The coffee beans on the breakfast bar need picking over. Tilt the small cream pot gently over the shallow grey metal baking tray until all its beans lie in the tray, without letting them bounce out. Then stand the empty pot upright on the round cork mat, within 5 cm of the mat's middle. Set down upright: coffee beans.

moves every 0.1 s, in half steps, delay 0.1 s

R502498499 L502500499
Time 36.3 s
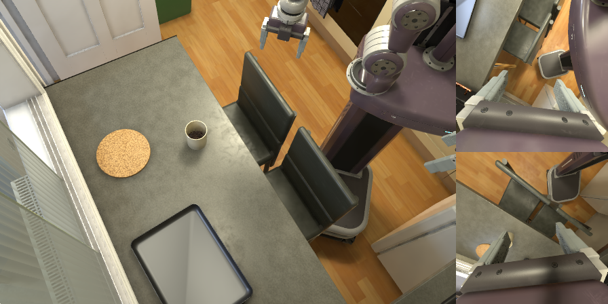C565 R547707428501600500597499475094e599606415 L637699346468594512564512575094e695606380

R502502500 L502502500
R502510500e500510500 L502510500e500510500
R502520499e502524500 L502522500e502524500
R502530499e502534499 L502532499e502536500
R502538499e500540500 L502540499e500540500
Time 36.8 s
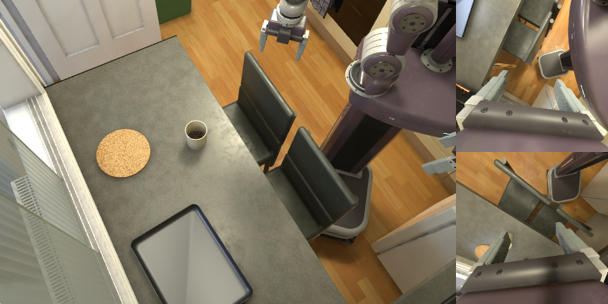C565 R547711428501600500597499475094e599609415 L637703346468594512564512575094e695608380

R502548500e496544501 L502548499e497542497
R502552500e493544502 L502550499e497542495
R502544499e498542501 L502546500e499542498
R500538498e500540500 L502540500e500540500
R502540500e500540500 L502540499e500540500
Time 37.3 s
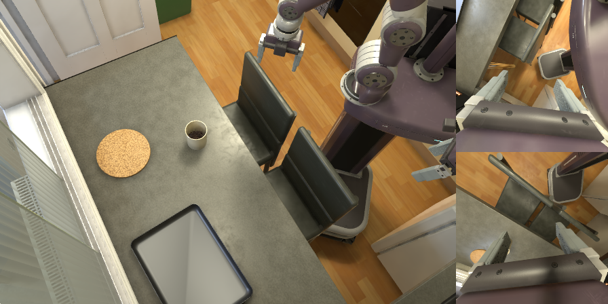C565 R547723428501600500597499475094e598620415 L637715346468594512564512576094e694619380

R502538500e502540500 L502538499e502542500
R502538499e502542499 L502538500e501542502
R502542499e500542500 L502542500e500542500
R502538500e500542500 L502540499e500542500
R502538500e502542500 L502540499e500542500
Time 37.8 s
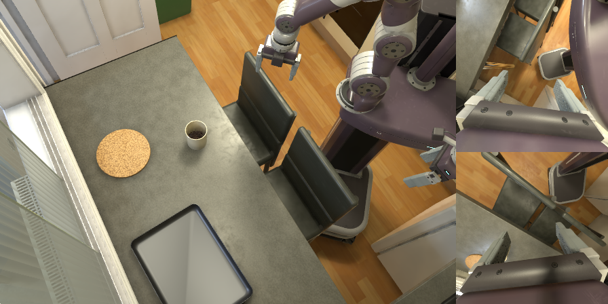C565 R547735428501600500597499475094e598631415 L637727346468594512564512576094e694630380

R502540499e500542500 L502542500e500542500
R502540499e500542500 L502542500e500542500
R502540500e500542500 L502540499e502542500
R502540500e500542500 L502540499e500542500
R502540499e500542500 L502540500e500542500
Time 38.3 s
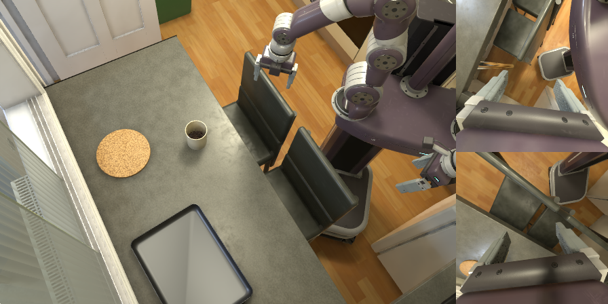C565 R547747428501600500597499475094e598645415 L637739346468594512564512576094e694644380

R502540499e500542500 L502540500e500542500
R502540500e500542500 L502540500e500542500
R502538500e502542500 L502538499e502542500
R502530499e507540498 L502532499e503542505
R502520499e507532498 L502522500e505532505
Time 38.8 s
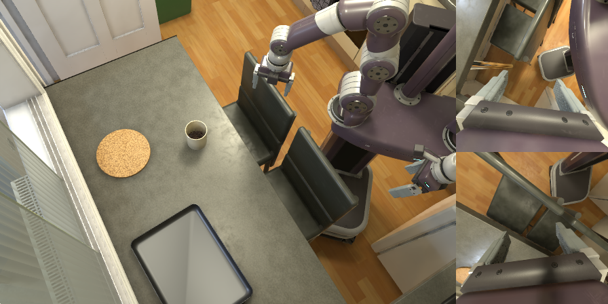C565 R547757428501600500597499475094e599654415 L637749346468594512564512575094e694653380

R502510500e504516499 L502510500e501516502
hold
hold
hold
R489498487503492503500
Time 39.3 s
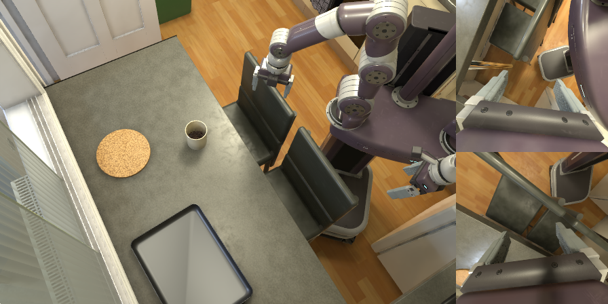C565 R547759428501600500597499475094e600658415 L637751346468594512564512575094e695657381

R478494472509482506500
R468492461512474509500
R461492458514470510500
R459494457514468510500
R459494457514468512500
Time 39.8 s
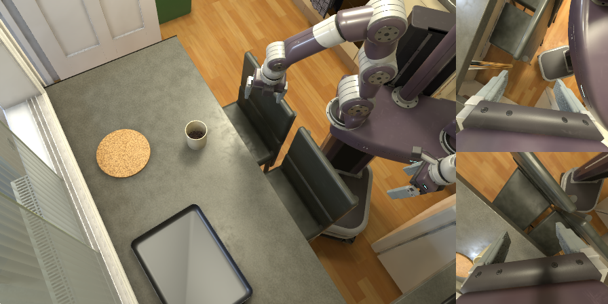C565 R539757419493599510600507496094e599658413 L637751346468594512564512575094e695657381

R459496457514466512500
R460496460516466512500
R460496461516466512500
R461496464514466512500
R463498466514466512500
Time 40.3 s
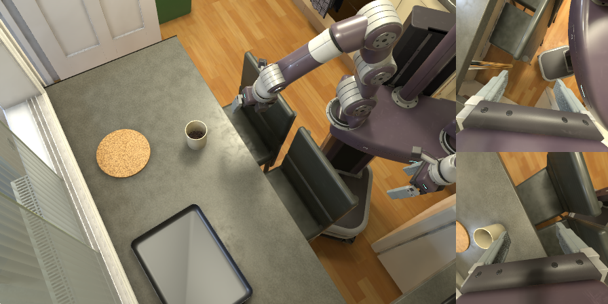C565 R527757408479596520595515528094e594659409 L637751346468594512564512576094e695657381

R464500469516466512500
R466500471516466512500
R467500474516468512500
R469502476516468512500
R469502476516466512500
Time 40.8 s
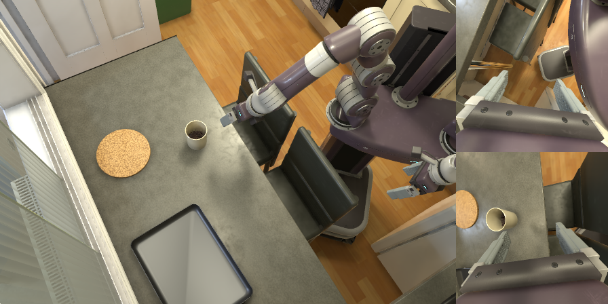C565 R517757400463590524580517558094e590660405 L637751346468594512564512576094e695657381

R470502478516466512500
R472504481516466512500
R473506483514466512500
R475506486514466512500
R476506488516468512500
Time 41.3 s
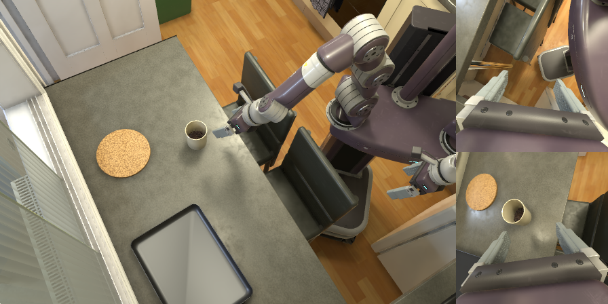C565 R509759395447582522555514582094e586663402 L637751346468594512564512575094e695657381

R478506489516468512500
R478508490516466512500
R479508493516466512500
R482508498514470512500
R488508499512474511500
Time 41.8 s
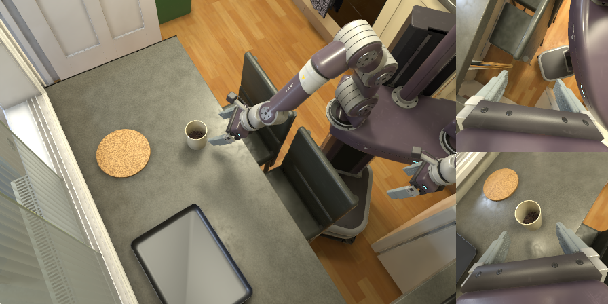C565 R502762392433573514524504597094e584667401 L637751346468594512564512575094e695657380

R492506500508482508500
R496502499505488505500
R500500500503494503500
hold
hold
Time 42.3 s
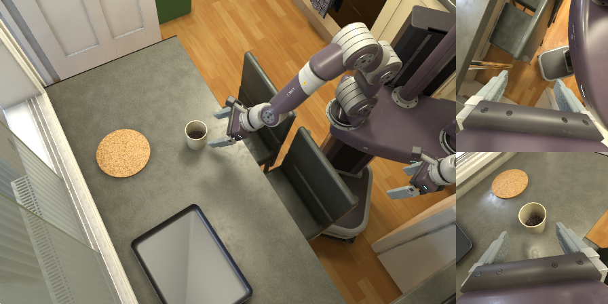C565 R501764391429569510513500599094e583669401 L637751346468594512564512575094e695657380

hold
hold
R501496502
hold
R504496501
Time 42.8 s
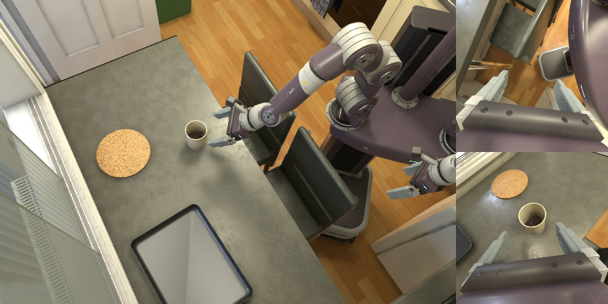C565 R501763392429569510514500599094e584669401 L637751346468594512564512575094e695657380

hold
hold
hold
R493508502501500506500
R486520505501500513500
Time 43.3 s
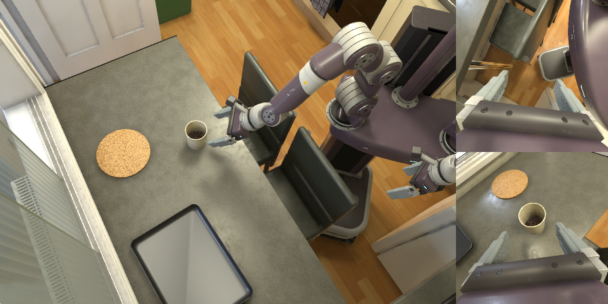C565 R501763392428569510514500599094e584669402 L637751346468594512564512575094e695657380

R478532507503500521500
R469538507504500528500
R464542506503498530500
R459542507503498530500
R459538507504500528500
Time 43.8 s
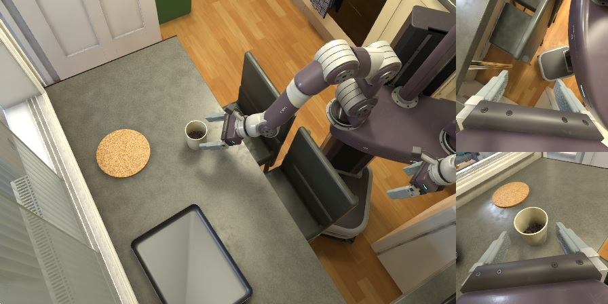C565 R491775394414550512513500599094e573685398 L637751346468594512564512575094e695657381

R461530507503500523500
R466522506502500517500e476552498 Le500500500
R472514506502500511500e489542503 Le500500500
R478508505e491528504
R483508504e493520504 Le501502502
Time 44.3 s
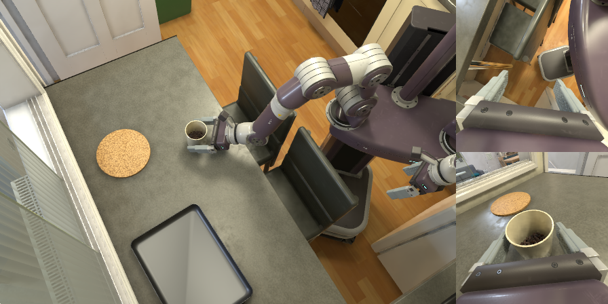C565 R482781395408538513513500599094e566697397 L637751346468594512564512576094e695658381

hold
hold
R502498500
R502498500500500502465
hold
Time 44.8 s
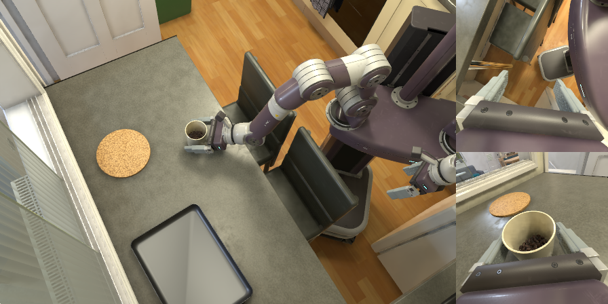C565 R480782395408538513513500599094e566699398 L637751346468594512564512576094e695658381

hold
hold
R502490500
R502478499
R503464497e523482508 Le500498500
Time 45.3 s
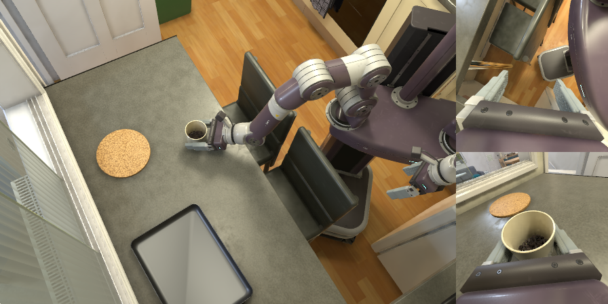C565 R481781395408538512513500599073e566699398 L637751346468594512564512575094e695658381

R503454495e529478507
R502452490
R501458486
R501470488
R501484494
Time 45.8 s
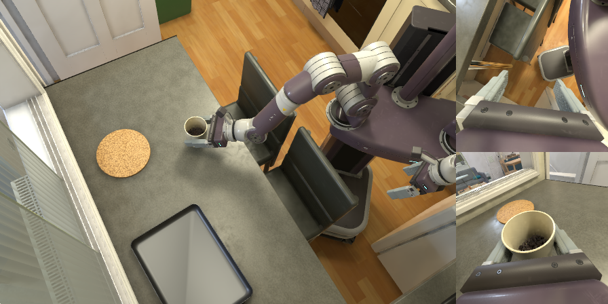C565 R481770393408537512513500599073e572692398 L637751346468594512564512576094e695657380

hold
hold
hold
hold
R496498472504492501500
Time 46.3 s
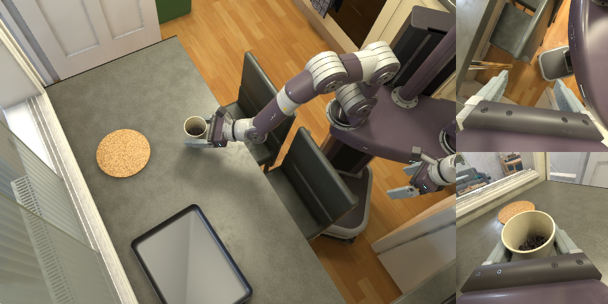C565 R480770392408537512513500599073e572691398 L637751346468594512564512575094e695657381

R491498442508484502500
R487498417514478501500
R483496399520472503500
R482498395521470505500
R484498395523468506500
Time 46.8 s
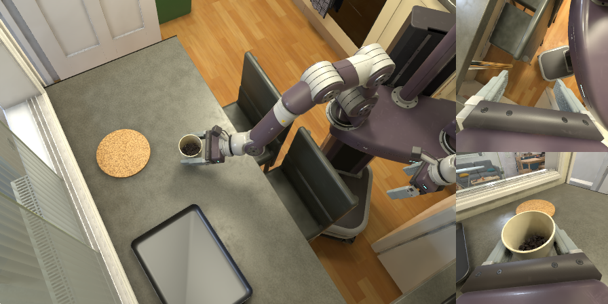C565 R477770373406535500496487599073e570694392 L637751346468594512564512576094e695657381

R485498400523470506500
R487496402525470508500
R488496405525470508500
R487496408525472508500
R488494413526472510500
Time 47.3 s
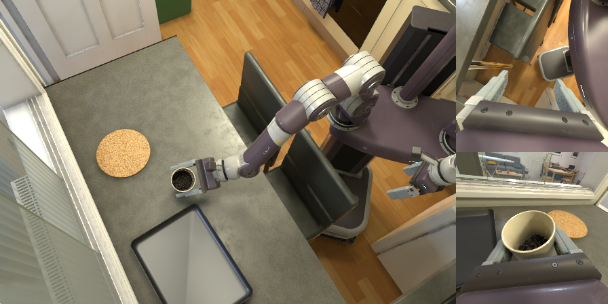C565 R472770347407531483472465589073e566700383 L637751346468594512564512576094e695657381

R488492413526472510500
R490492415526474510500
R491492420528474513500
R492494424527474515500
R491494426527474515500
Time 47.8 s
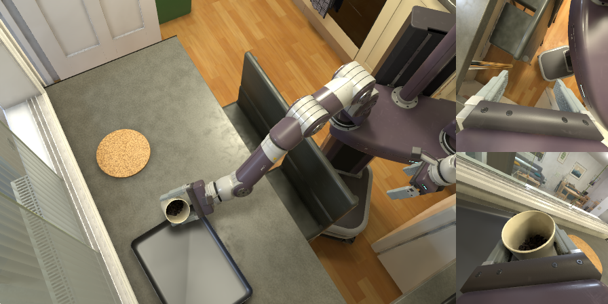C565 R468770324409528468458441568073e562706375 L637751346468594512564512576094e695657381

R492494430527476515500
R494494433527478515500
R495496437527478517500
R495498443527480517500
R495502452529480517500
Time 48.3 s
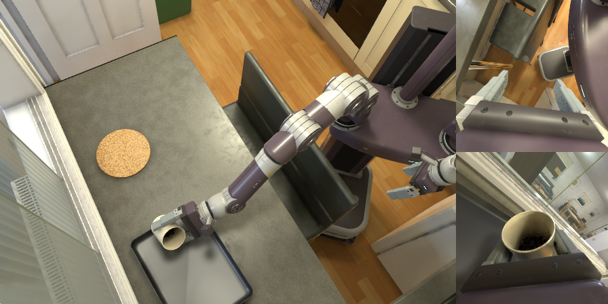C565 R465770305413525457456420541073e559714368 L637751346468594512564512576094e695657381

R497506460531482518500
R500506475530486520500
R505504487530488520500
R508504494532490520500
R507506496533492518500
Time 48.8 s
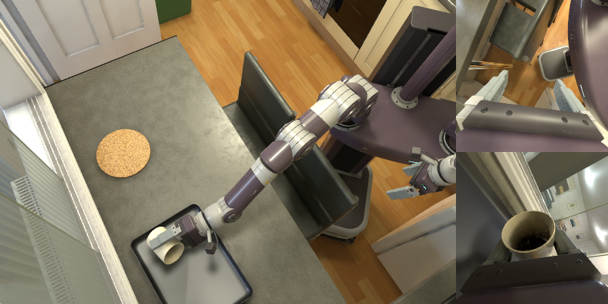C565 R464773297416524452469405508073e557720364 L637751346468594512564512576094e695657381

R507506496531492518500
R508504494531492518500
R508502494527492515500
R507500496523492514500
R507498496521494513500
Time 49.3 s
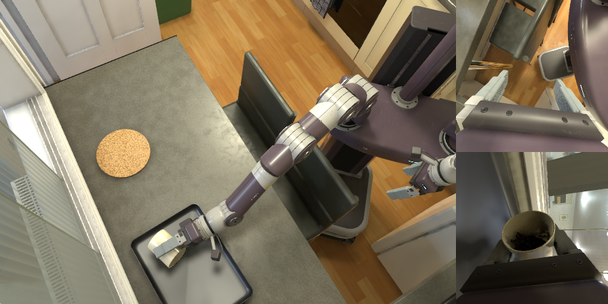C565 R465775296416524452482403482073e557721362 L637751346468594512564512576094e695657381

R507496498518496511500
R507496498518496509500
R507494498518496511500
R507492496518496511500
R507490496516494510500
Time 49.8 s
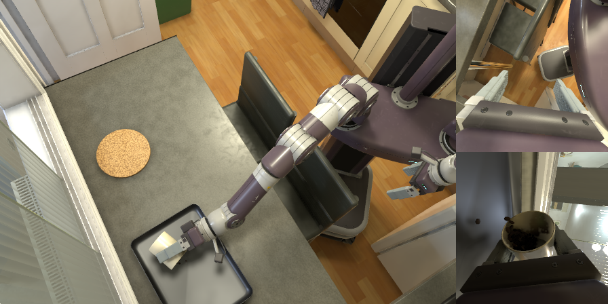C565 R467775294416524452494407464073e557721361 L637751346468594512564512576094e695657381

R509490496518494511500
R509490498518496511500
R509490496518496511500
R507490496518494511500
R507490496518494511500
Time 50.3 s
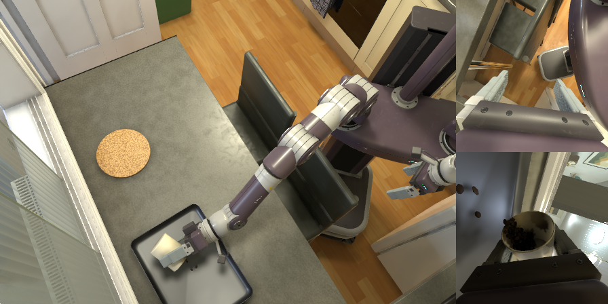C565 R468773293416524452504414449073e558719360 L637751346468594512564512576094e695657381

R509490498518496511500
R509492498518496511500
R509492496520494511500
R509494496521494513500
R509494496521494513500
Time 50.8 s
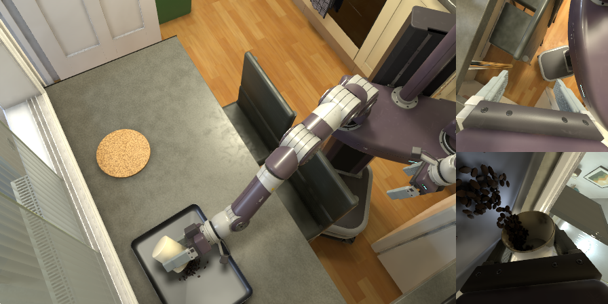C565 R470772291416524452516426435073e559717360 L637751346468594512564512576094e695657381

R509496498518496511500
R508496500513496507500
R506496499507498504500
hold
hold
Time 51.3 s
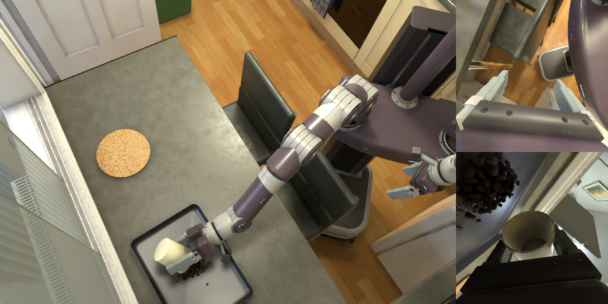C565 R471772291416524452523436427073e559717359 L637751346468594512564512576094e695657381

hold
hold
hold
hold
hold
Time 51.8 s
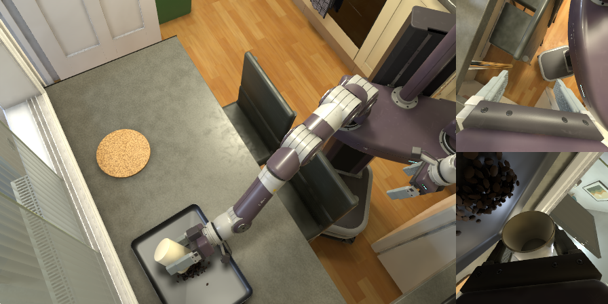C565 R471772290416525452523436427073e559717359 L637751346468594512564512576094e695657381

R503482503493502496500
R503468503483504492500
R503460503476506488500
R501462504473508485500
R498468510471510485500
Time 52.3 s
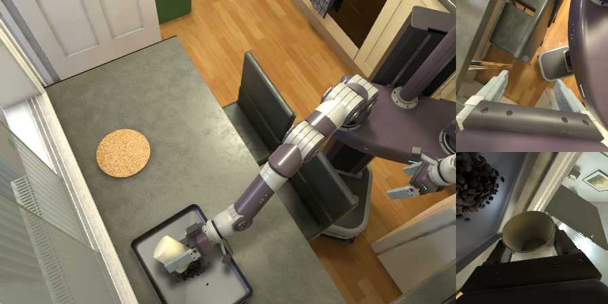C565 R471766291416524452516425435073e560713360 L637751346468594512564512575094e695657381

R494476517469512482500
R490484524469512482500
R486488532471514485500
R483492537473516485500
R479496542473516485500
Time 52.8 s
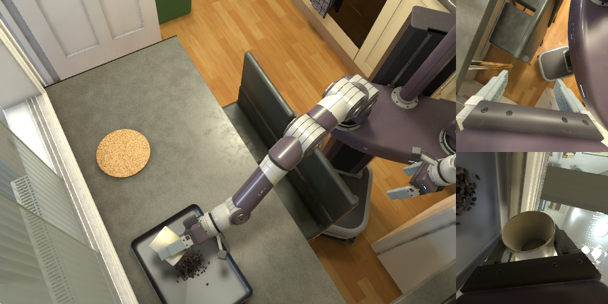C565 R468762296414525455495409458073e560710363 L637751346468594512564512576094e695657381

R477498546471516485500
R475500552471518485500
R475502554473520485500
R472500557474520488500
R471500561472520487500
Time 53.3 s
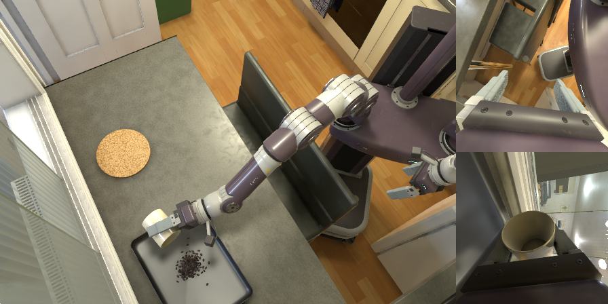C565 R461763309411527463477404486073e558709367 L637751346468594512564512575094e695657381

R470502563472520487500
R470502563474520490500
R470500565474522490500
R468500566472522489500
R467500568471522491500
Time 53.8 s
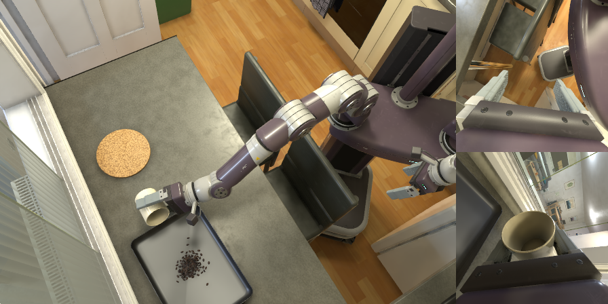C565 R452764326408529474466407516073e554709373 L637751346468594512564512575094e695657381

R469502569473522491500
R469502569473524491500
R468502566473524493500
R468500566473522493500
R469502567471522493500
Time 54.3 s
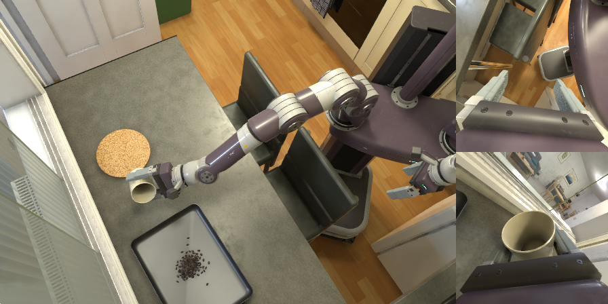C565 R441766345406532487466420549073e549711380 L637751346468594512564512575094e695657381

R470500565472522495500
R472500565472524495500
R472500563472522497500
R473500559470522497500
R474502555470522497500
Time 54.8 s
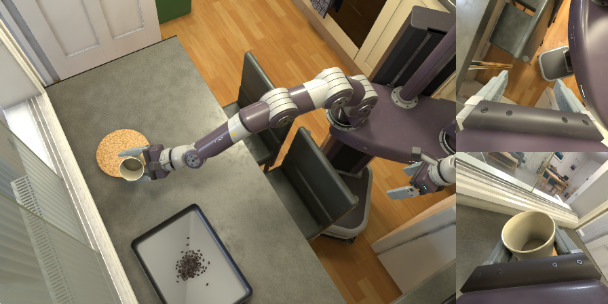C565 R433767361406534496474437573073e545713385 L637751346468594512564512575094e695657381

R477500554471522499500
R479500553471522499500
R480500549469522499500
R482502541469520501500
R485508537470518503500
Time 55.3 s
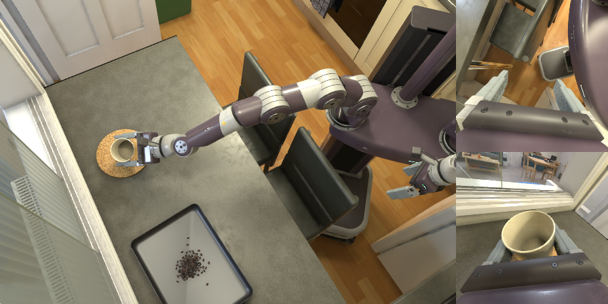C565 R426769374407537506490461592073e541717389 L637751346468594512564512576094e695657381

R488512532468518503500
R492516525468518503500
R496520517468516503500
R500522510472512504500
R501520504477510503500
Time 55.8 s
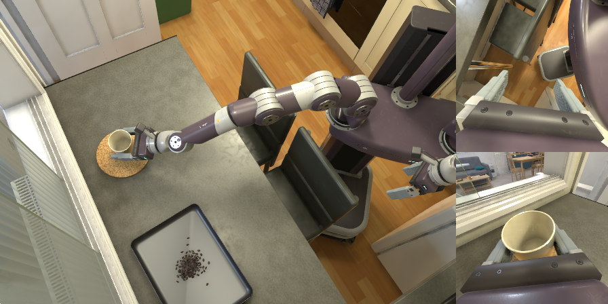C565 R422774381408537510507491599073e538725392 L637751346468594512564512576094e695657381

R502516500483506502500
R502510500491504502500
R504512501
R504510501
hold
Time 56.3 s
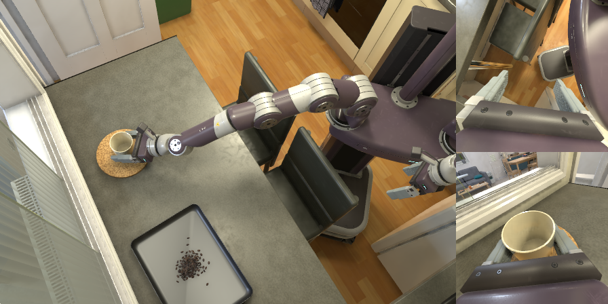C565 R422779381408537511511499599073e538730391 L637751346468594512564512576094e695657381

R504500501498500500500
hold
R503496503
hold
hold
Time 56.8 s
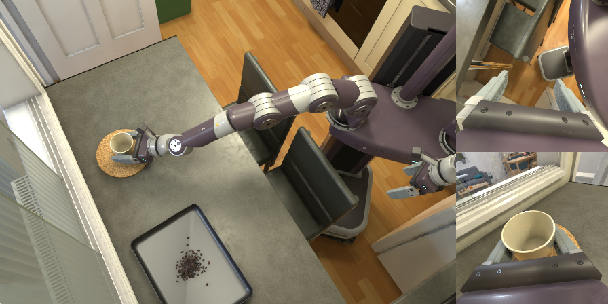C565 R422779381408537510511500599073e538730392 L637751346468594512564512576094e695657381

hold
R506494501
hold
R504496501
hold
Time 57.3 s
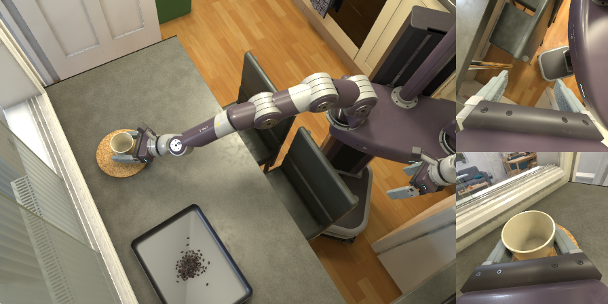C565 R423779381408537510511500599073e538729392 L637751346468594512564512575094e695657381

hold
R503498503
R503500503
R504502501
R504504501
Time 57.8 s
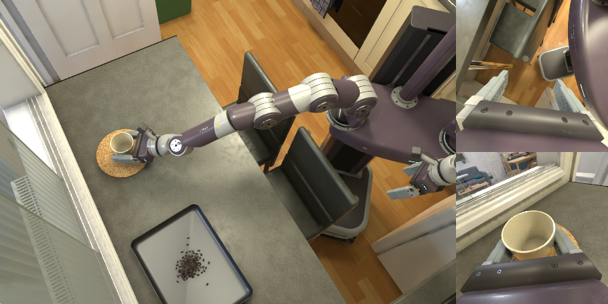C565 R422780381408537510511500599073e538730392 L637751346468594512564512576094e695657381

R502496500
hold
hold
hold
hold
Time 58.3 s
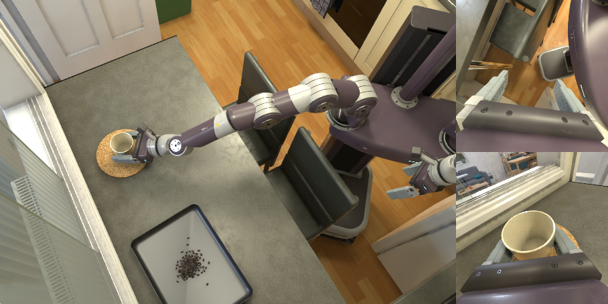C565 R422780381408537510511500599073e538730392 L637751346468594512564512575094e695657381

hold
R504498501500500500521
hold
hold
R503496503
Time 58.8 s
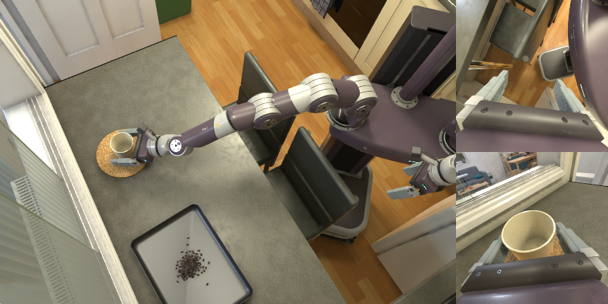C565 R422780381408537510511500599094e538730391 L637751346468594512564512576094e695657381

hold
R514494501
R529488499499500498500
R544474496498500491500
R555466495498500483500
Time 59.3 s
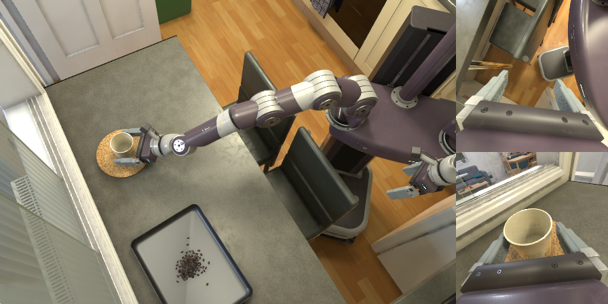C565 R426778380408539510511500599094e539727392 L637751346468594512564512575094e695657381

R559456496498500475500
R561446496497500468500
R558438498498500467500
R552438498496500466500
R542444498497500470500
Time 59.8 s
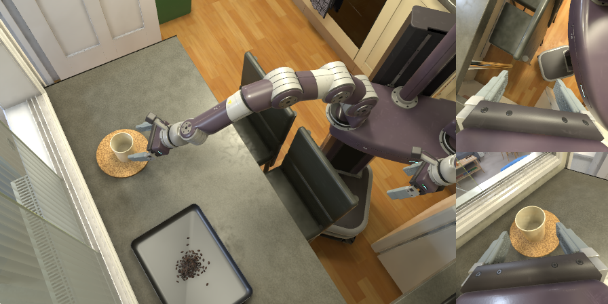C565 R441765379420559509511500599094e545700392 L637751346468594512564512575094e695657380

R534452496496500472500
R526462496497500479500
R519472496497498485500
R511482498498498491500
R506490501499500496500
